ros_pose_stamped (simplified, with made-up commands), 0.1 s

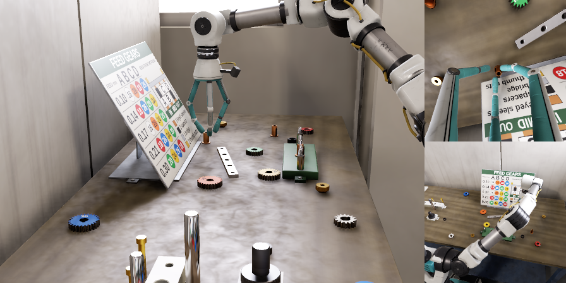R 658 -493 930, 0 0 -100, 73 68 0, 28, tips 0 -20 199, 18 10 200, -18 10 199. Base. Camera 429 957 1324, 14 -95 -28, -99 -15 -1
pose: {position: {x: 0.6578, y: -0.4930, z: 0.9303}, orientation: {x: 0.399, y: 0.917, z: 0.000, w: 0.001}}
gripper: {position: 0.0282}
thumb: {thumb_x: 0.0000, thumb_y: -0.0205, thumb_z: 0.1991}
index: {index_x: 0.0178, index_y: 0.0103, index_z: 0.1998}
middle: {middle_x: -0.0176, middle_y: 0.0102, middle_z: 0.1993}
base: {forward: 0.0000, left: 0.0000, turn_left: 0.000}

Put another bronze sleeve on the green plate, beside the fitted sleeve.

pose: {position: {x: 0.6573, y: -0.4933, z: 0.9246}, orientation: {x: 0.399, y: 0.917, z: 0.000, w: 0.001}}
gripper: {position: 0.0283}
index: {index_x: 0.0178, index_y: 0.0104, index_z: 0.1998}
middle: {middle_x: -0.0180, middle_y: 0.0108, middle_z: 0.1994}
base: {forward: 0.0000, left: -0.0001, turn_left: 0.000}
